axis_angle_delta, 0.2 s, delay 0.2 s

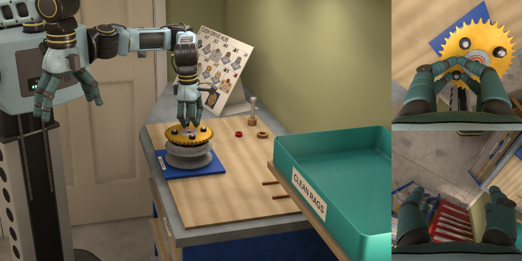R 560 -192 372, 0 0 -100, 0 100 0, 112, tips 19 -66 131, 19 66 131, -19 66 131, -19 -66 131. L 417 312 136, 6 3 -100, 45 -89 0, 0, tips 19 7 128, 19 -5 128, -19 -15 131, -19 14 131. Base. Camera 1506 -717 785, -66 63 -41, 69 72 0

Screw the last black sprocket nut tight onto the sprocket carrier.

right position: 0.0 0.0 0.0
left position: 0.0 -1.9 -0.1; rotation: -0.01 -0.01 -1.00 63.5; thumb: 0.0 -0.2 -0.1; index: 0.0 0.4 -0.2; middle: 0.0 1.3 -0.5; ring: 0.0 -1.2 -0.5
base: 0.0 0.0 0.0
